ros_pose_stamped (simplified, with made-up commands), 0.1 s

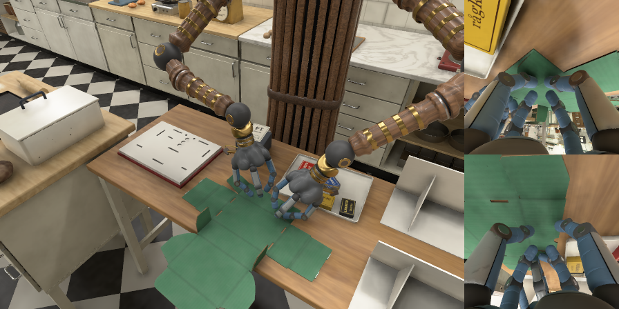R 598 20 43, 17 34 -92, -51 83 22, 37, tips 0 -32 182, 45 2 186, 0 25 179, -25 0 179. L 648 121 30, 23 -48 -85, 28 87 -41, 26, tips 0 20 176, 21 -2 177, 0 -25 179, -24 0 179. Base. Camera 1333 275 863, -69 -33 -65, -41 91 -3
right_pose: {position: {x: 0.5979, y: 0.0197, z: 0.0426}, orientation: {x: -0.247, y: 0.949, z: 0.147, w: 0.127}}
right_gripper: {position: 0.0373}
right_thumb: {thumb_x: 0.0000, thumb_y: -0.0321, thumb_z: 0.1816}
right_index: {index_x: 0.0454, index_y: 0.0017, index_z: 0.1864}
right_middle: {middle_x: 0.0001, middle_y: 0.0248, middle_z: 0.1791}
right_ring: {ring_x: -0.0246, ring_y: -0.0002, ring_z: 0.1790}
left_pose: {position: {x: 0.6485, y: 0.1209, z: 0.0304}, orientation: {x: 0.109, y: 0.955, z: -0.232, w: 0.149}}
left_gripper: {position: 0.0255}
left_thumb: {thumb_x: 0.0000, thumb_y: 0.0203, thumb_z: 0.1761}
left_index: {index_x: 0.0211, index_y: -0.0024, index_z: 0.1768}
left_middle: {middle_x: 0.0000, middle_y: -0.0249, middle_z: 0.1787}
left_ring: {ring_x: -0.0244, ring_y: 0.0004, ring_z: 0.1788}
base: {forward: 0.0000, left: 0.0000, turn_left: 0.000}

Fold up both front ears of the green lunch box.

right_pose: {position: {x: 0.5977, y: -0.0029, z: 0.0552}, orientation: {x: -0.170, y: 0.962, z: 0.153, w: 0.147}}
right_gripper: {position: 0.0307}
right_thumb: {thumb_x: 0.0000, thumb_y: -0.0251, thumb_z: 0.1796}
right_index: {index_x: 0.0414, index_y: 0.0008, index_z: 0.1854}
right_middle: {middle_x: 0.0000, middle_y: 0.0254, middle_z: 0.1788}
right_ring: {ring_x: -0.0249, ring_y: -0.0003, ring_z: 0.1792}
left_pose: {position: {x: 0.6474, y: 0.1191, z: 0.0209}, orientation: {x: 0.108, y: 0.955, z: -0.234, w: 0.148}}
left_gripper: {position: 0.0363}
left_thumb: {thumb_x: 0.0000, thumb_y: 0.0313, thumb_z: 0.1821}
left_index: {index_x: 0.0291, index_y: 0.0046, index_z: 0.1808}
left_ring: {ring_x: -0.0243, ring_y: 0.0003, ring_z: 0.1789}
base: {forward: 0.0001, left: -0.0001, turn_left: 0.000}
